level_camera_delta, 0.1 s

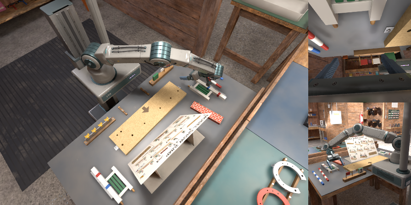R 193 846 706, -58 64 51, -67 -1 -74, 110. Base. Camera 1686, -3 87 49, 100 3 0

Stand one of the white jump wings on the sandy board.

R505512507500503499500 B500500500
